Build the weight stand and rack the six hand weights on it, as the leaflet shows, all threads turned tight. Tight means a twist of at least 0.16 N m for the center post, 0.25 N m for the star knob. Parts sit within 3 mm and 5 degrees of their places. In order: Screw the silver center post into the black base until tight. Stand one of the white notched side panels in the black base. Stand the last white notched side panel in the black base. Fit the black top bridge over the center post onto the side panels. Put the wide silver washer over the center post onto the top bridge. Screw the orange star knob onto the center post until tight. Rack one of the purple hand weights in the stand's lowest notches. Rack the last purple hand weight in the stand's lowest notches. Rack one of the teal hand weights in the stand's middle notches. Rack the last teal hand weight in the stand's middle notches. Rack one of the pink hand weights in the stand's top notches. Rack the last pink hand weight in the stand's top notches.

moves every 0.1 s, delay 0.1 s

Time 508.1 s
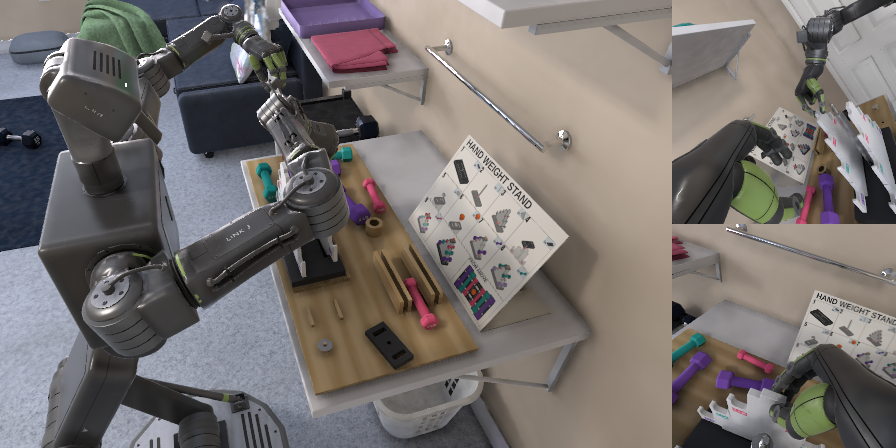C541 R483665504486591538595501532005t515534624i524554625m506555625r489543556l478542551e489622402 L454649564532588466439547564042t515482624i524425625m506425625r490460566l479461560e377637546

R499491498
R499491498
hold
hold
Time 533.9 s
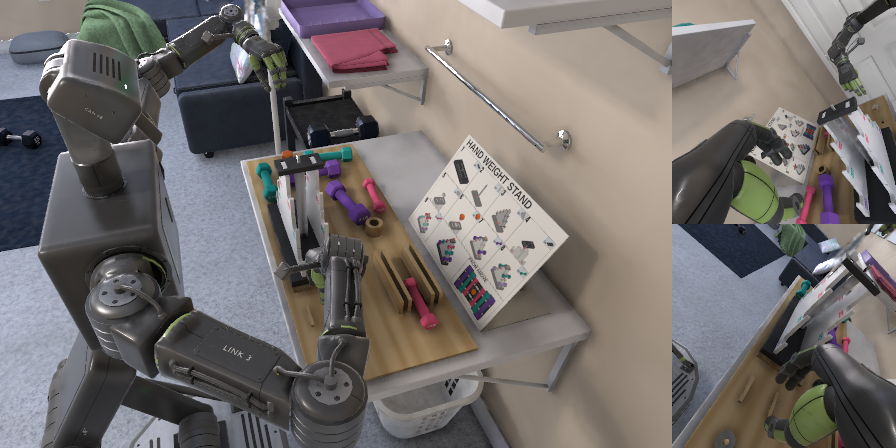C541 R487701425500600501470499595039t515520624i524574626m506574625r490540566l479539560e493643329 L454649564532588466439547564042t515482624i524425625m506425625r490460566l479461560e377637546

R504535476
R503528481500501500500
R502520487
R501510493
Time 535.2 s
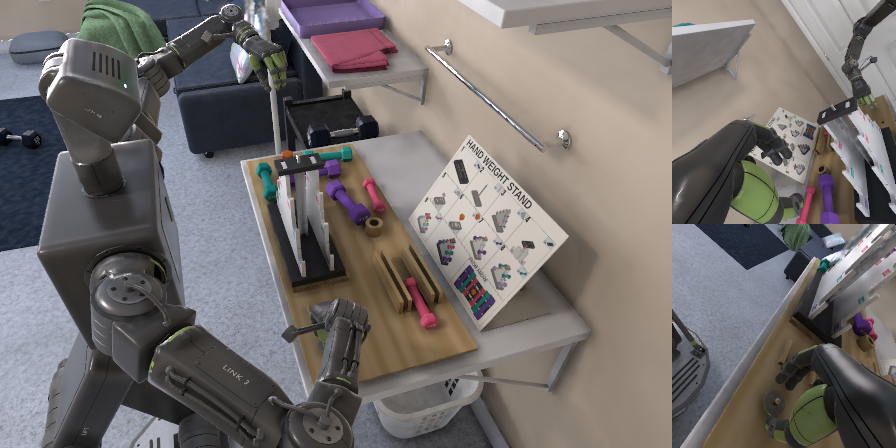C541 R489728416500600501470499595039t515520624i524574626m506574625r490540566l479539560e488656322 L455649564532588466439547564042t515482624i524425625m506425625r490460566l479461560e377636546

R499506499
hold
hold
Rt500506500i500494500m500495500
hold
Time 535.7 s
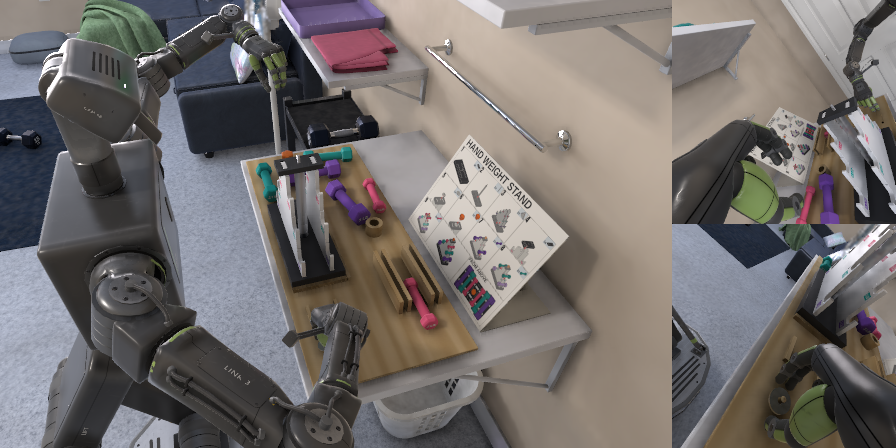C541 R489731416500600501470499595039t515520624i524574626m506574625r490540566l479539560e488658322 L454649564532588466439547564042t515482624i524425625m506425625r490460566l479461560e377636546

Ri500494500m500495500
Rt500504500i500494500m500495500
Rt500504500i500494500m500495500
Rt500499500i500499500m500495500
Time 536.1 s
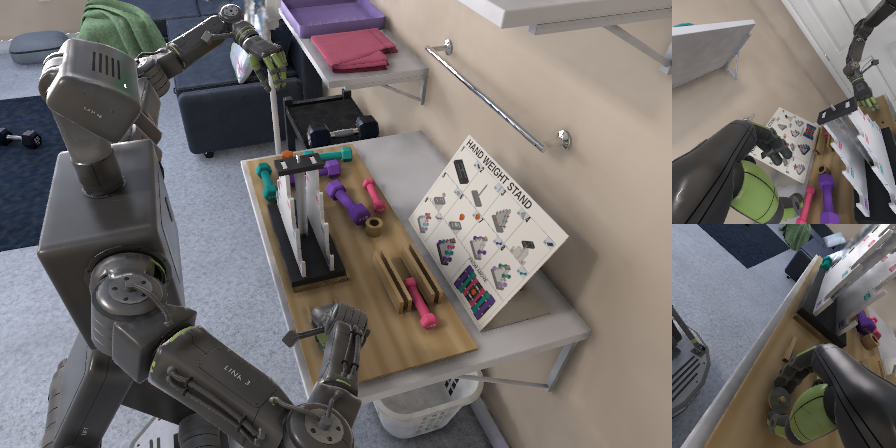C541 R489731416500600501470499595028t515525625i524567626m506568626r490540566l479539560e488658322 L454649564532588466439547564042t515482624i524425625m506425625r490460566l479461560e377636546

Rt500504499i499498499m500499499r500500499
Rt501510497i499496498m500498498r500500497l500500498
Rt501516496i499493498m500496498l500500497
Rm500495498r500500497
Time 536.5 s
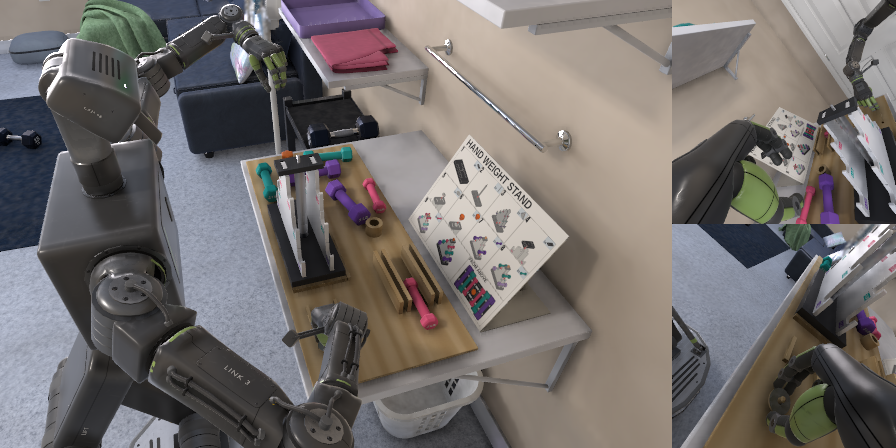C541 R489731416500600501470499595026t515525624i524566625m506567625r490540565l479539559e488658322 L454649564532588466439547564042t515482624i524425625m506425625r490460566l479461560e377636546

Rt501512497m500494498r500500497l501500497
Rr500500497
Rr500500497l501501498
Rr500500497l500500498
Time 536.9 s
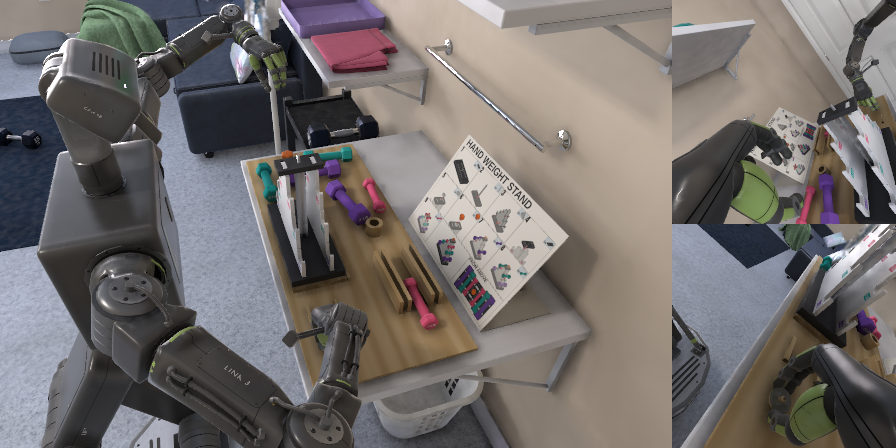C541 R489731416500600501470499595024t515527624i524566625m506567625r490540562l479539556e488658322 L454649564532588466439547564042t515482624i524425625m506425625r490460566l479461560e377636546

hold
Rr500501497l500500498
R500497499
R500494499
R499490499r499501499l500501499
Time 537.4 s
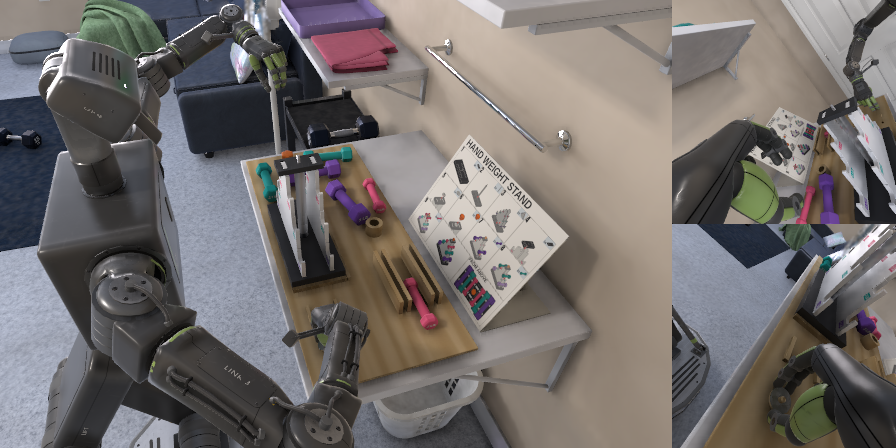C541 R489730416500600501470499595024t515527624i524566625m506567625r490541558l479539553e488658322 L454649564532588466439547564042t515482624i524425625m506425625r490460566l479461560e377636546

R499487499
R499480501500501500500
R498472505r500501499l500501499
R497464513500502500500e507485506
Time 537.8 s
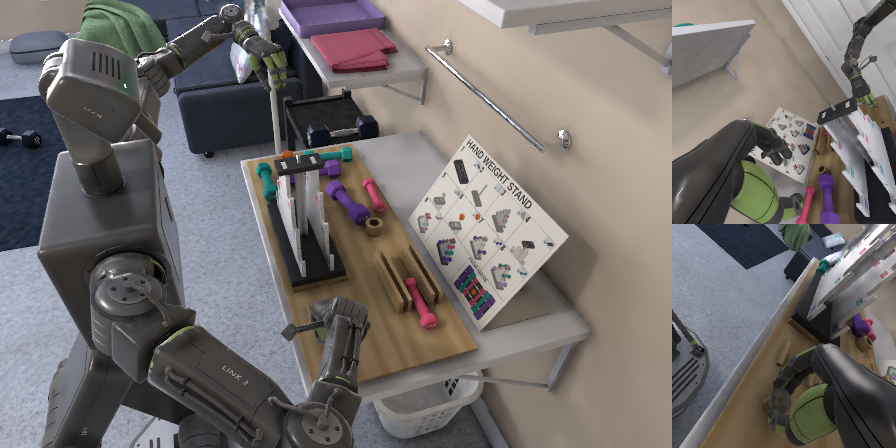C541 R489724416500600501470499595024t515527624i524566625m506567625r490541557l478540552e488655321 L454649564532588466439547564042t515482624i524425625m506425625r490460566l479461560e377636546

R496459520500504500500e511480513
R495455524500505500500
R494454525500505501500
R494453525500504501500
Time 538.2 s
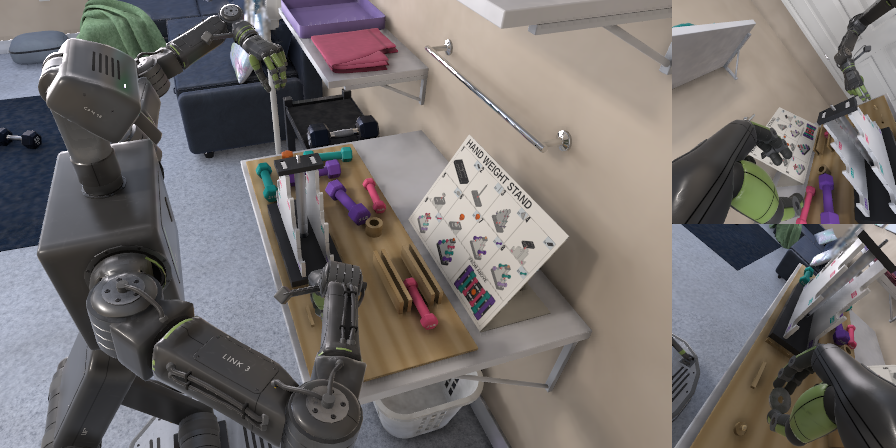C541 R488710422500600500474500597024t515527624i524566625m506567625r490542556l478541551e492647326 L454649564532588466439547564042t515482624i524425625m506425625r490460566l479461560e377636546

R494453526500504500500
R494453526500505500500e510471526
R494454527501505500500
R494455528501505500500
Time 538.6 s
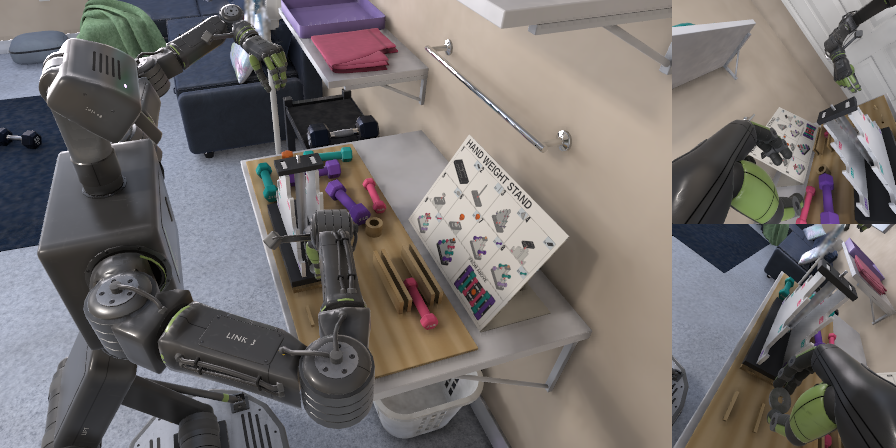C541 R485687436500600500482500598024t515527624i524566625m506567625r490542556l478541551e497637336 L455649564532588466439547564042t515482624i524425625m506425625r490460566l479461560e377636546

R494456530500506500500
R493459533500506500500
R492463536500506500500
R491467540501507500500e497472543
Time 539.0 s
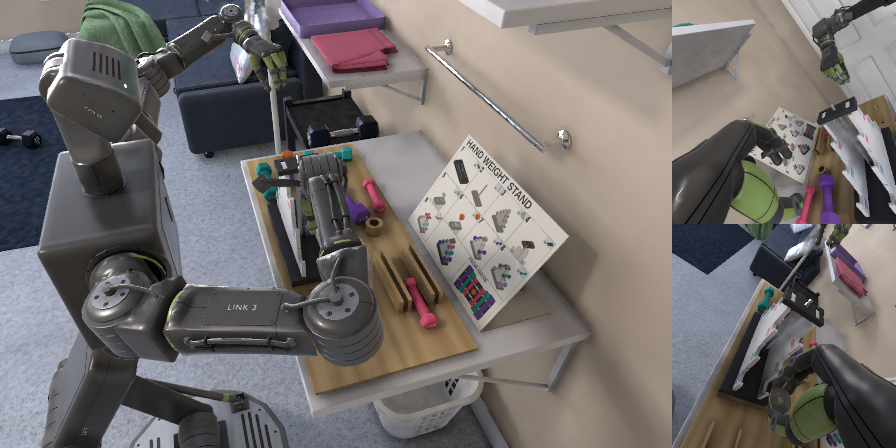C541 R482668450499600500490500600024t515527624i524566625m506567625r490542556l478541551e499625351 L454649564532588466439547564042t515482624i524425625m506425625r490460566l479461560e377637546

R491472544501508499500
R490481547500509499500
R490489549500509500500
R490496550501509500500e486489551
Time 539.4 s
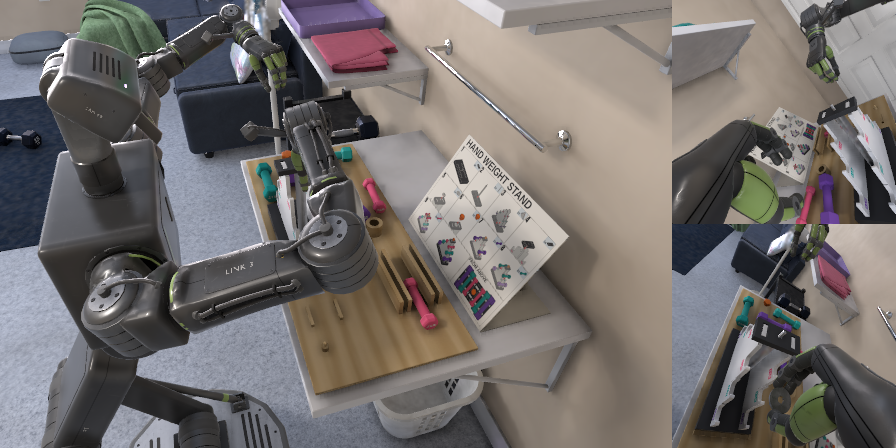C541 R478656470500600499502501600024t515527624i524566625m506567625r490542556l478541551e497614371 L454649564532588466439547564042t515482624i524425625m506425625r490460566l479461560e377637546

R490500549501509499500e483491550
R491503544501508499500e482496546
R492507537501507500500
R494509527501506500500
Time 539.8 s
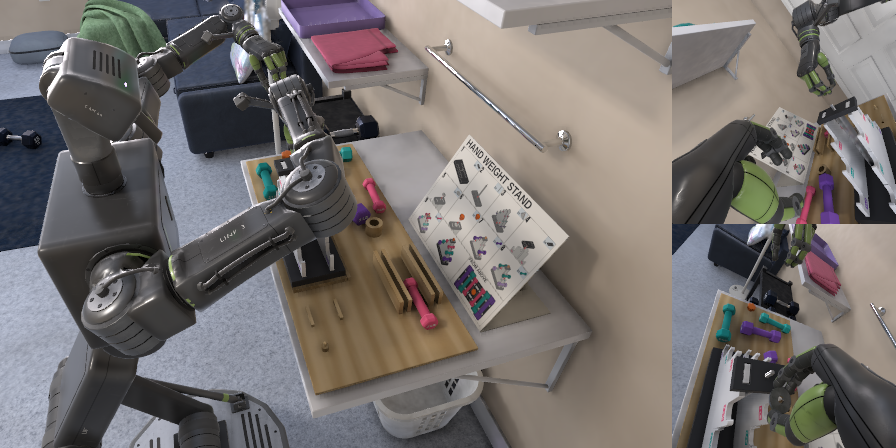C541 R474656492499600499516501599024t515527624i524566625m506567625r490542556l478541551e490611393 L454649564532588466439547564042t515482624i524425625m506425625r490460566l479461560e377636546

R497510518501504499500
R498507508
hold
hold
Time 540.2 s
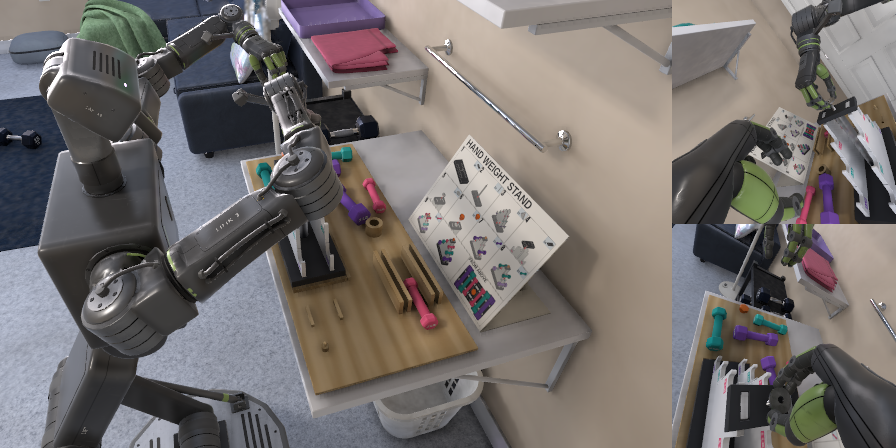C541 R472660501500600499522501598024t515527624i524566625m506567625r490542556l478541551e486613402 L454649564532588466439547564042t515482624i524425625m506425625r490460566l479461560e377637546

hold
hold
hold
R500500499
R500501499
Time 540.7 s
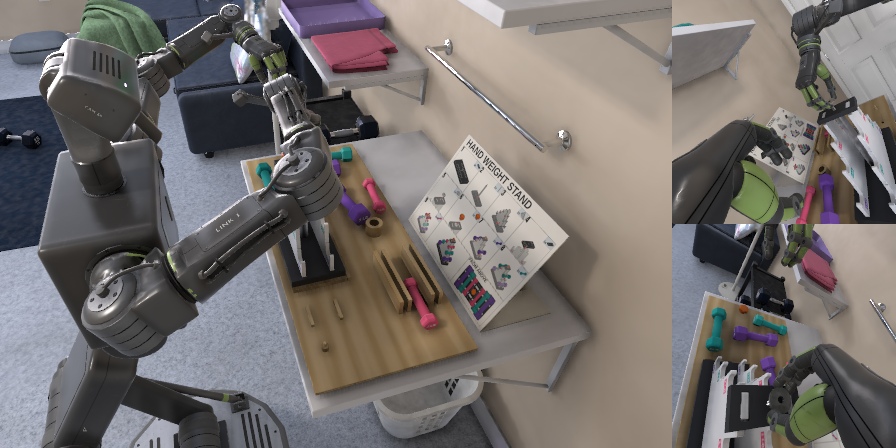C541 R472661501500600500522500598024t515527624i524566625m506567625r490542556l478541551e486613402 L454649564532588466439547564042t515482624i524425625m506425625r490460566l479461560e377637546

R499502499
R499502499
hold
hold
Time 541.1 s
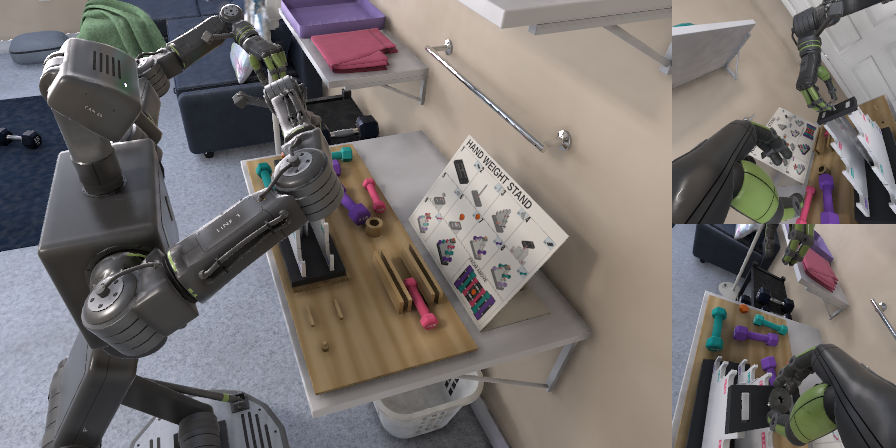C541 R472662501500600500522500598024t515527624i524566625m506567625r490542556l478541551e486613402 L454649564532588466439547564042t515482624i524425625m506425625r490460566l479461560e377637546

hold
R500500497500500501500
R500501497
R499502498
R499503498
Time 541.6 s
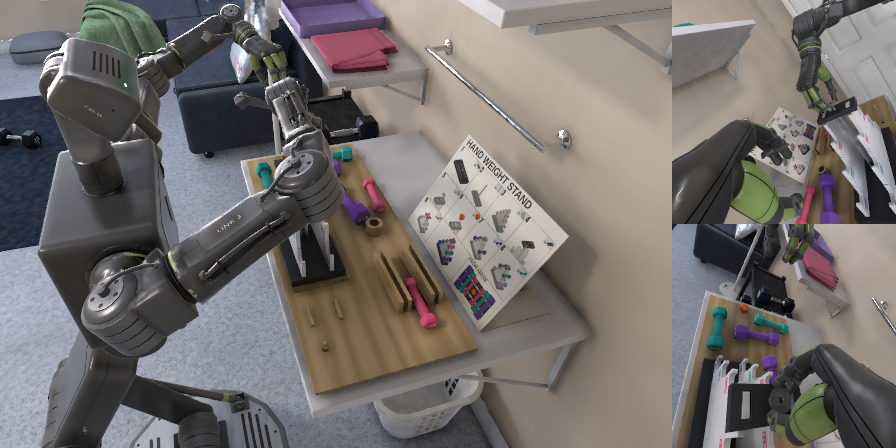C541 R472662501499600500522501598024t515527624i524566625m506567625r490542556l478541551e486614402 L454649564532588466439547564042t515482624i524425625m506425625r490460566l479461560e377637546

R499503498
R499503498
R499504498
R499504498t501509498i499494498m500496498r500501500
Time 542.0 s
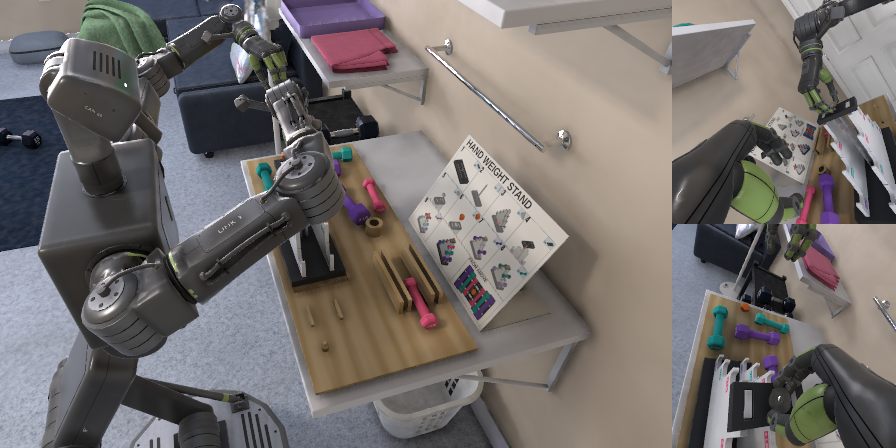C541 R472664501499600500522501598024t515527624i524566625m506567625r490542556l478541551e486615402 L454649564532588466439547564042t515482624i524425625m506425625r490460566l479461560e377637546

Rt500503500i500498500m500498500
Rt500499500i500501500m500501500r500499500
Rt500497500i500504500m500503500r500499500
Rt500496500i500504500m500504500
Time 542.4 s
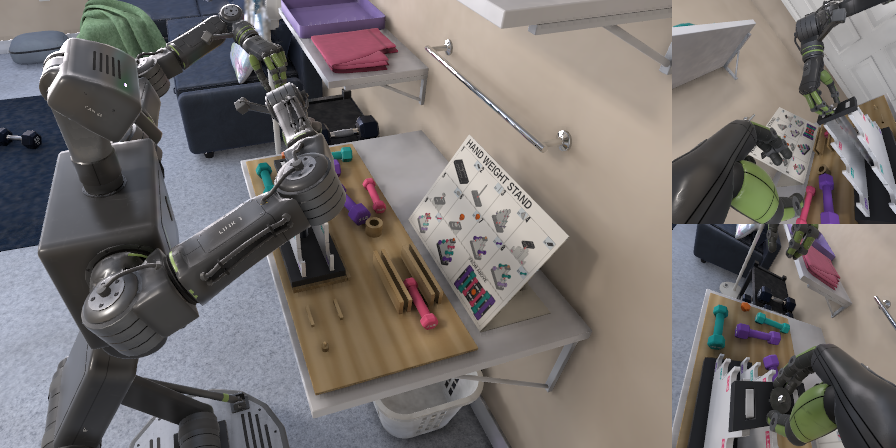C541 R472665501499600500522500598026t515526624i524566626m506568625r490543556l478541551e487615402 L454649564532588466439547564042t515482624i524425625m506425625r490460566l479461560e377637546

Rm500503500
Ri500503500
Rt500498500m500502500
Rt500498500
Ri500502500
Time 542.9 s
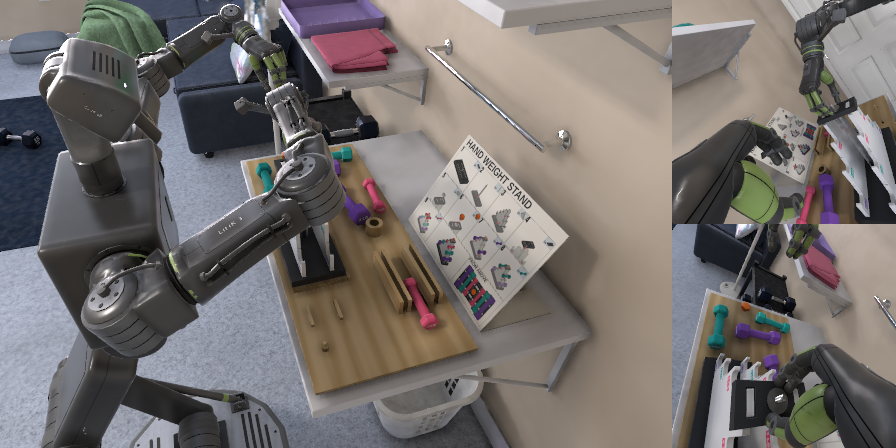C541 R472665501499600500522500598032t515523624i524570625m506571625r490542556l478541551e487615402 L454649564532588466439547564042t515482624i524425625m506425625r490460566l479461560e377637546

hold
Rt501498500
hold
R499498499i500500501 L499499499500499500500t500506500i500494500m500494500
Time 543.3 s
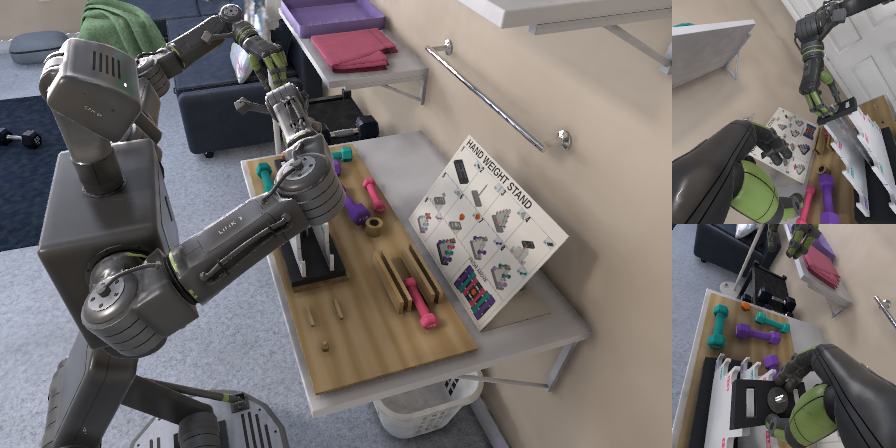C541 R472665501499600500522501598035t515522624i524571625m506572625r490542556l478541551e487615402 L454649564532588466439547564042t515482624i524425625m506425625r490460566l479461560e377637546

R500487499 L499504503501492501500
R500476496501500500500t500502500e497490498 L499509507503484503500
R503476484503500499500i500501499r500500503l500500503e503487485 L499513510503478504500
R506482471504500499500t499501500i500500499r500499504l500499503e510490472 L499516512503473505500
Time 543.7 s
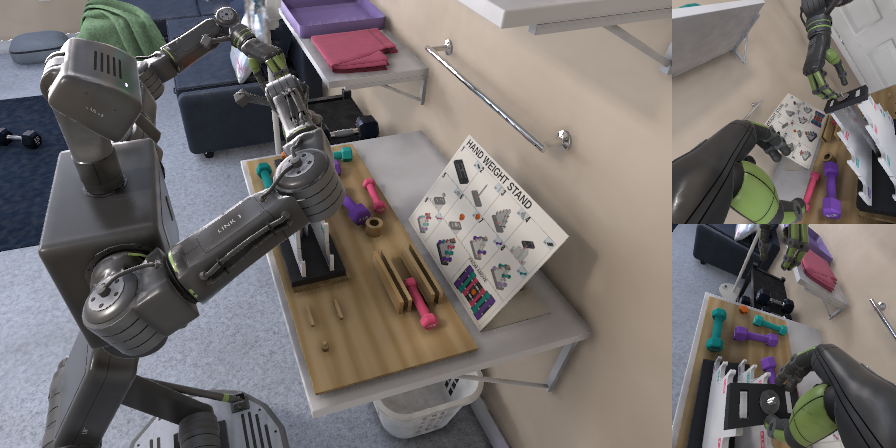C541 R472659500499600501521500598036t516521624i524571626m506572625r490542556l478541551e486613401 L455652567534590474428543554053t515487624i524419625m506419625r490460566l479461560e373639546

R511489459505500499500r500499507l501498506e516495459 L500519513503472506500
R514493452507499499500l500499504e518499449 L501520514503472506500
R515496449507499498500r500499504l500500503 L501521514502472506500
R514497449506499498500r500500502l500500502 L501522515502472506500
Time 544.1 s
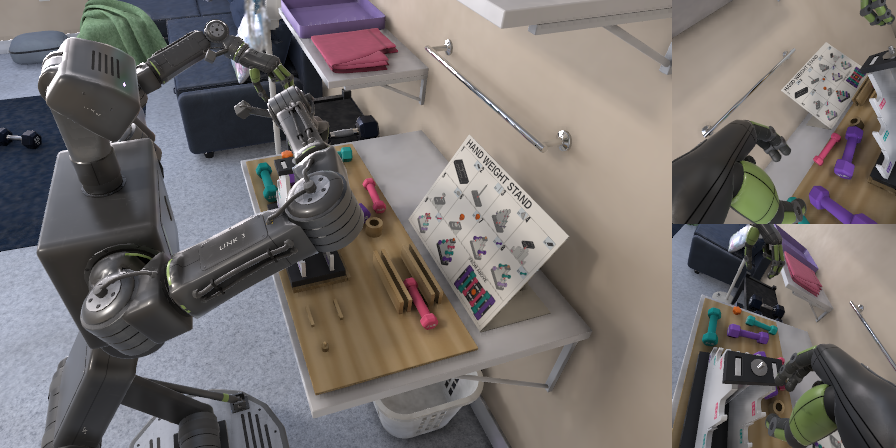C541 R478655482501599510521490597035t515522624i524572625m506572625r490541563l478539557e493610382 L455662574533594492408534519054t515488624i524419625m506419625r490460566l479461560e362645542

R513495450506499499500r500500502 L500524516501472506500
R513495449507499499500r500500502e502511441 L500526516500471506500
R513496449507499499500l501500501e497512440 L500527515499472506500
R514496448507499499500 L501528515498472506500
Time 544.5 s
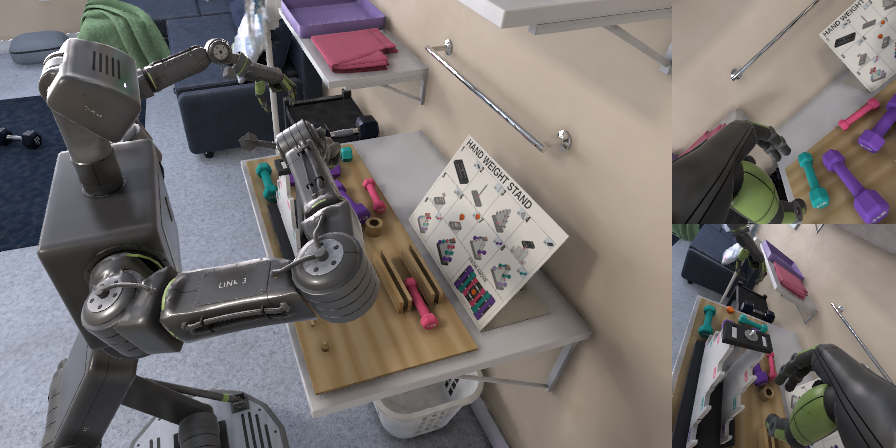C541 R485653461504598521519479596035t515522624i524572625m506572625r490540566l478539558e496614355 L455674582524597504406524478054t515488624i524419625m506419625r490460566l479461560e356646540

R514496449506499498500 L502529516498471506500
R514496449506499498500l500500501 L502532517497471506500
R514496449507499499500 L501534518496471505500
R514496449507499499500e470520446 L501535518496471505500
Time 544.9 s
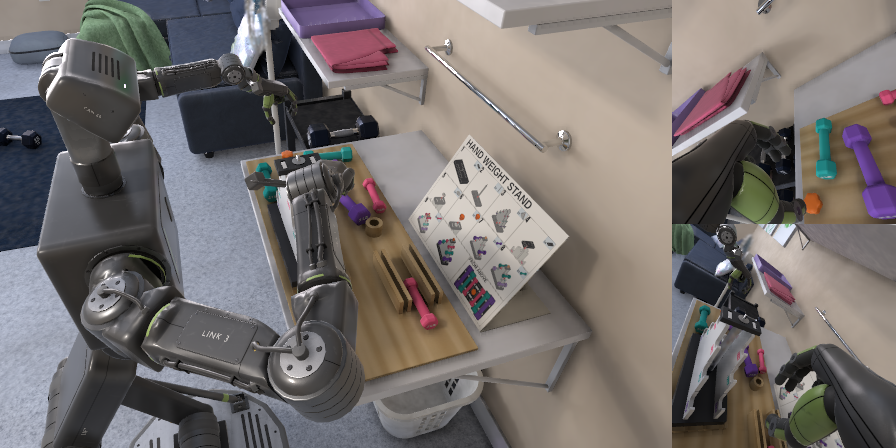C541 R491651439506595531517468593035t515522624i524572625m506572625r490540566l479539559e491622328 L456688590512599508422514439054t515488624i524419625m506419625r490460566l479461560e360644541

R514496449507499499500 L501537517496472505500
R514495450506500499500 L500538517495472504500
R513496455506500499500 L500535516495474503500
R511497461505499499500 L500531514496477502500
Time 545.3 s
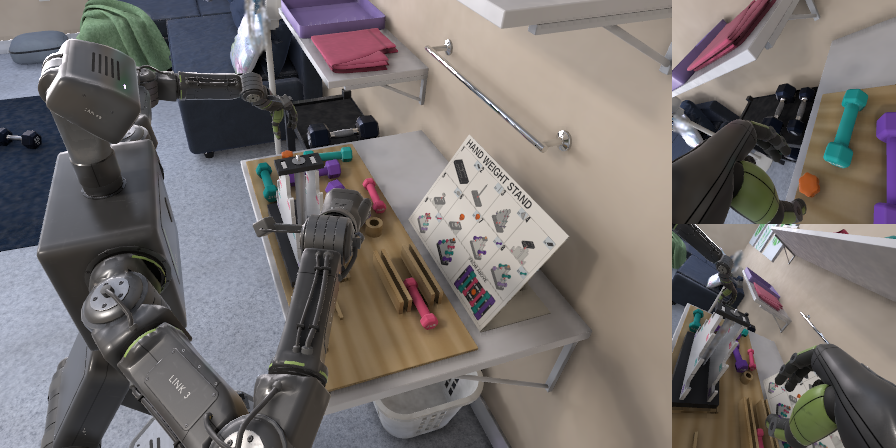C541 R498649418507591541516458589035t515522624i524572625m506572625r490540566l479539560e476632306 L456705598503600503454504412054t515488624i524419625m506419625r490460566l479461560e371642545

R508498469504499499500 L500524511497482502500
R505498477503499499500 L500517508498487501500
R502498487 L499508504499493500500
hold
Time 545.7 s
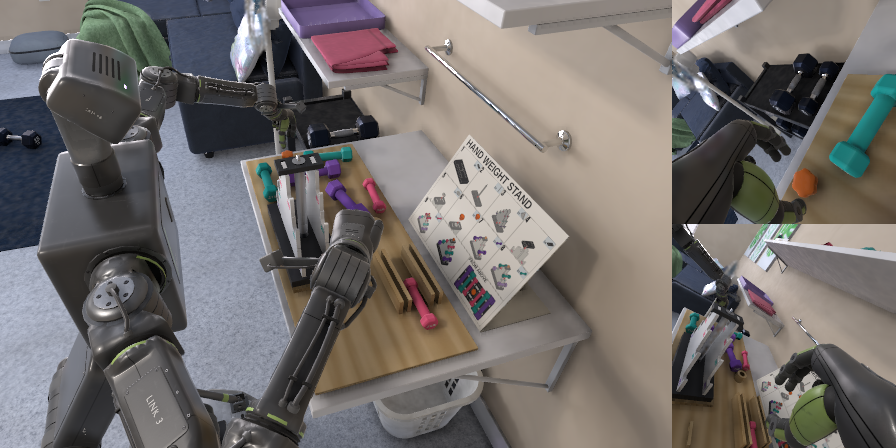C541 R501649407508588547515453587035t515522624i524572625m506572625r490540566l479539560e465637297 L456714602501600499475500403054t515488624i524419625m506419625r490460566l479461560e383643547

hold
hold
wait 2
R500500498
hold
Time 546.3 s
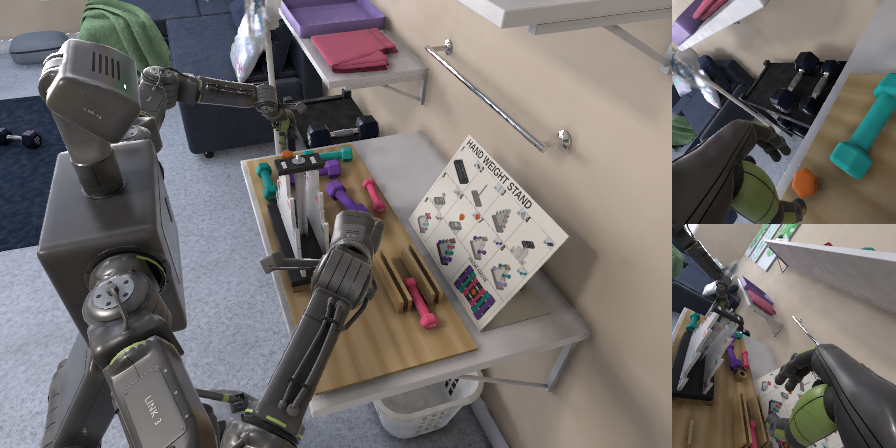C541 R502649406508588547515453587035t515522624i524572625m506572625r490540566l479539560e464637296 L456715603501600499477499403054t515488624i524419625m506419625r490460566l479461560e383643547

R500500499
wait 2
L498511501500499501500
L498524502501498501500
L498527501
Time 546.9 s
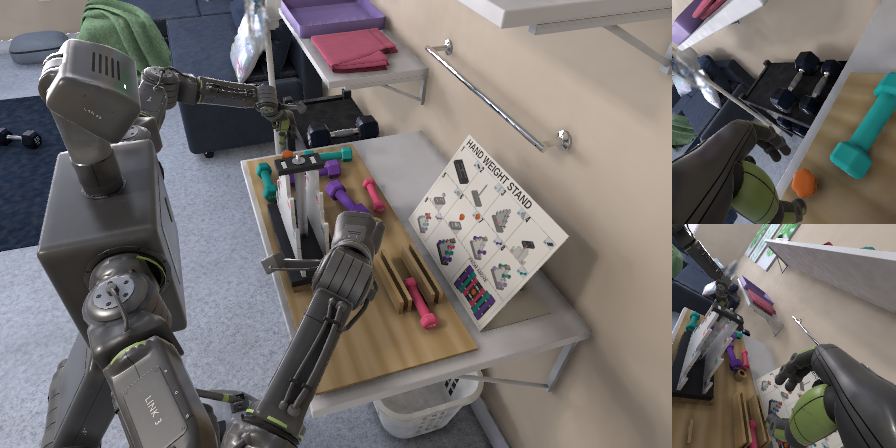C541 R502649406508588547515453587035t515522624i524572625m506572625r490540566l479539560e465637296 L456717603500600499478499403054t515488624i524419625m506419625r490460566l479461560e384643547

L498523501t500493500i500506500m500505500e511502501
L498517500t500487500i500512500m500512500
L499511499i500512500
L499506499t500497500i500504500m500504500
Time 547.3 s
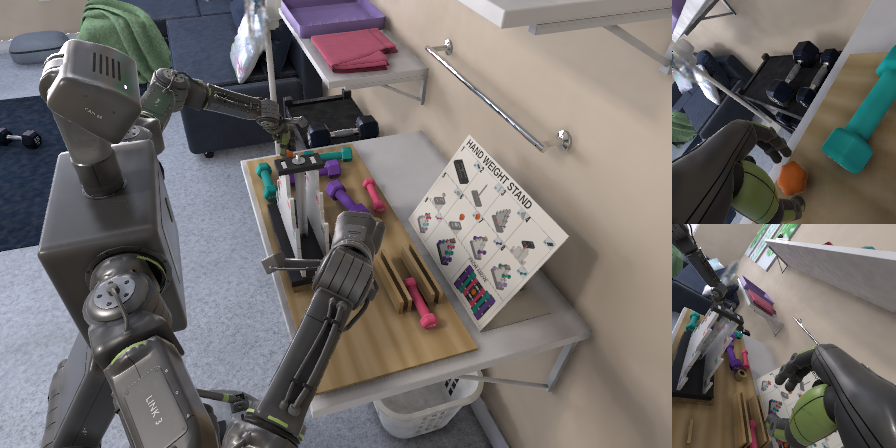C541 R502649406508588547515453587035t515522624i524572625m506572625r490540566l479539560e465638296 L455728604500600500479500402043t515482624i524424625m506424625r490460566l479461560e389645548

R499499498 L499501499t500497499i499501499r500500499l500500499
Lt501490498i499503499m500501499r500500497l500500497
Lt501486497i499505498m500504498l501500497
Lt501488498i499506499r500500497
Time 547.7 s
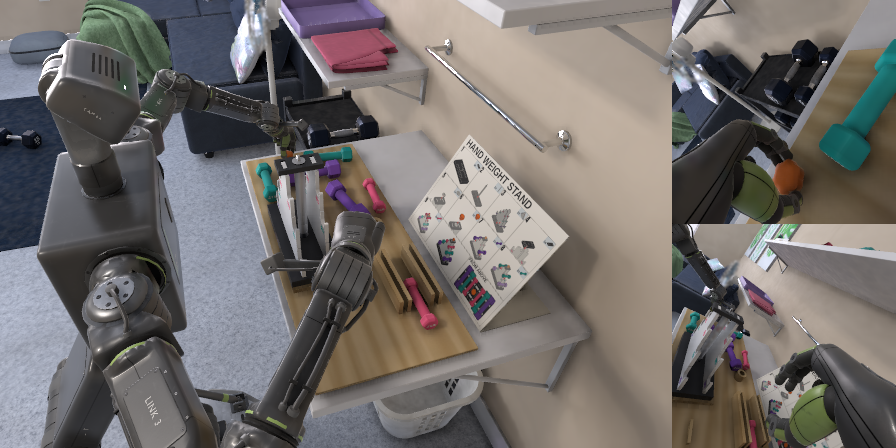C541 R502649406508588547515453587035t515522624i524572625m506572625r490540566l479539560e465638296 L455729604500600500479500402036t515478624i524428625m506427625r490460565l478461558e390645548

Lt501488498i499508499m500507499r500500497l501499498
Ll500500498
Lr500500497l500500498
L500492499r500500497l500500498
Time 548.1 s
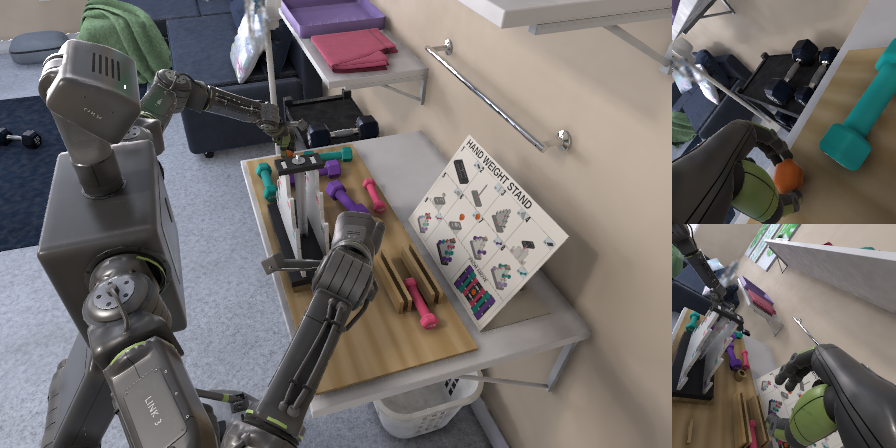C541 R502649406508588547515453587035t515522624i524572625m506572625r490540566l479539560e465638296 L455729604500600500479500402034t515478624i524429625m506428625r490460561l479460555e390645548

L500479499
L500467495500499500500t501487497m500505498r500499497l500499498
L501464486500497500500
L503462477500495500500
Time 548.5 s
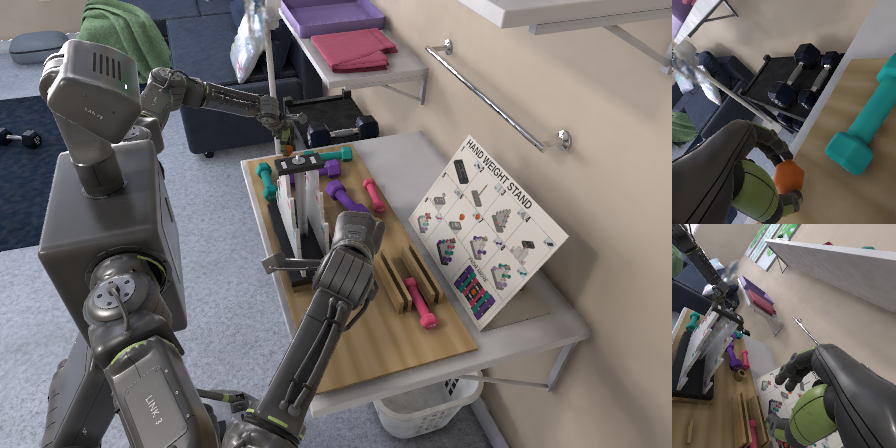C541 R502649406508588547515453587035t515522624i524572625m506572625r490540566l479539560e465638296 L455722603500600500479500402034t515478624i524429625m506429625r491460558l479460553e386643547

L505460470500493500500r499499499l500499499
L506460466500492500500
L506459464500492500500
L506458464499492500500r500498499
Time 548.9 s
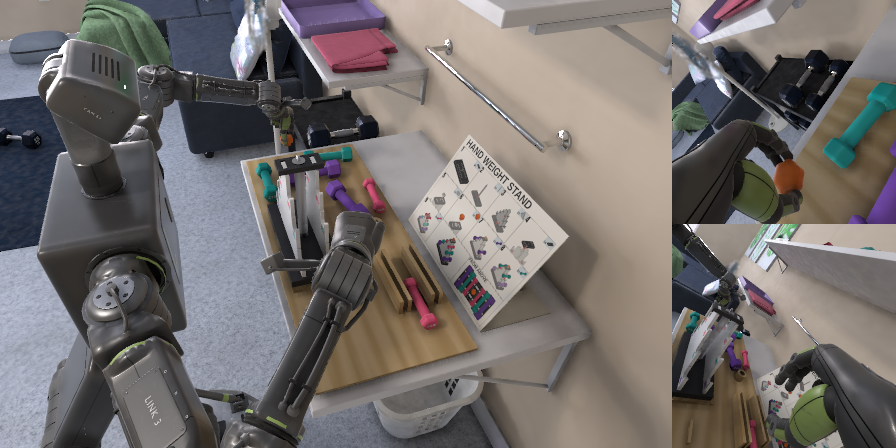C541 R502649406508588547515453587035t515522624i524572625m506572625r490540566l479539560e465638296 L457707593500600500487500401034t515478624i524429625m506428625r490459557l478459552e381641547

L506458464499492500500
L507459463499492500500
L507460461500492500500
L507462460500493501500e519486500
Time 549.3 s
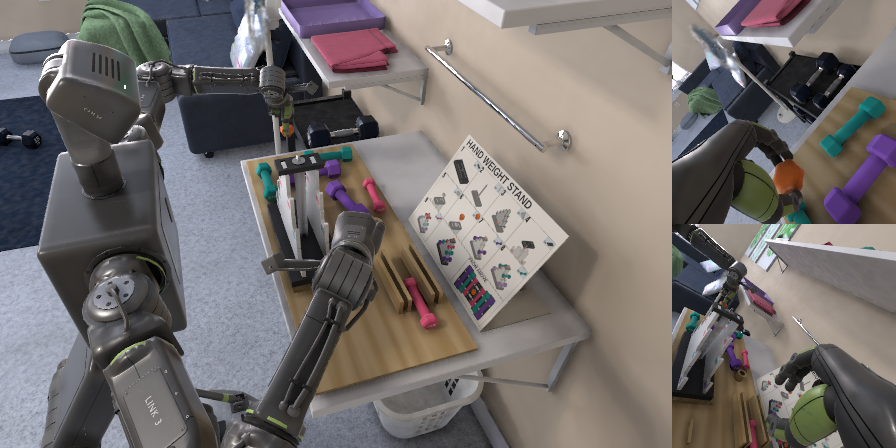C541 R502649406508588547515453587035t515522624i524572625m506572625r490540566l479539560e465638296 L460689578501600500500500400034t515478624i524429625m506428625r490457556l478458551e383639547

L507465458499493501500
L508467456499493500500
L508471455499494500500
L509474454499494500500e527471494
